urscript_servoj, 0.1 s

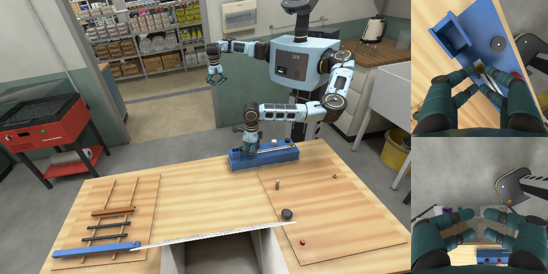R joints 95 87 -81 126 -81 101 70, 362 -340 234, 0 0 -100, -87 50 0, 13, tips 19 -15 109, 19 14 109, -19 15 109, -19 -15 109. L joints 70 28 -71 77 -109 94 -107, 548 139 95, 0 -1 -100, -88 -47 0, 15, tips 19 15 131, 19 -16 130, -19 -9 128, -19 7 128. Torso joints 715. Base. Camera 1083 678 770, -39 -70 -60, -81 57 -14
servoj([1.6564, 1.5160, -1.4064, 2.1940, -1.4209, 1.7674, 1.2168]) # right
rq_move(226) # right
set_thumb([0.019, -0.015, 0.109]) # right
set_index([0.019, 0.014, 0.109]) # right
set_middle([-0.019, 0.015, 0.109]) # right
set_ring([-0.019, -0.015, 0.109]) # right
servoj([1.2167, 0.4829, -1.2433, 1.3413, -1.9100, 1.6366, -1.8595]) # left
rq_move(221) # left
set_thumb([0.019, 0.015, 0.131]) # left
set_index([0.019, -0.016, 0.130]) # left
set_middle([-0.019, -0.009, 0.128]) # left
set_ring([-0.019, 0.007, 0.128]) # left
set_torso([0.715])
set_base([0.000, 0.000, 0.0000])

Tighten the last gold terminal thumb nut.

rq_move(227) # right
set_thumb([0.019, -0.014, 0.109]) # right
set_middle([-0.019, 0.014, 0.108]) # right
set_ring([-0.019, -0.014, 0.108]) # right
servoj([1.1651, 0.4690, -1.1813, 1.3844, -1.9673, 1.6780, -1.1531]) # left
rq_move(211) # left
set_thumb([0.019, 0.017, 0.131]) # left
set_index([0.019, -0.017, 0.130]) # left
set_middle([-0.019, -0.012, 0.129]) # left
set_ring([-0.019, 0.011, 0.129]) # left
set_base([0.000, 0.000, -0.0001])
